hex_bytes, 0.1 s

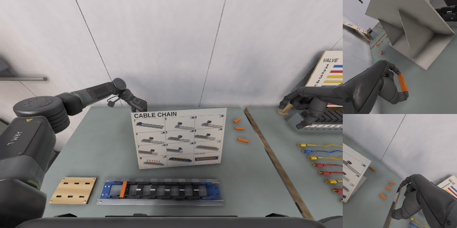R 402 291 258, 0 100 0, 0 0 100, 50, tips 15 3 124, 15 91 125, 7 44 74, -10 40 66, -22 39 59. L -181 541 462, 0 100 0, -97 0 24, 34, tips 15 -14 124, 16 -80 126, 7 -45 63, -10 -42 56, -22 -41 51. Base. Head 0 48. Camera 627, 0 74 67, 100 0 0

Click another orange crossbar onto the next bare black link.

8008008008008008007BB80080080080080080080080080080080080080080080089E84B782800800800CD3800800800800800800800800800800800800800800800800800800800800
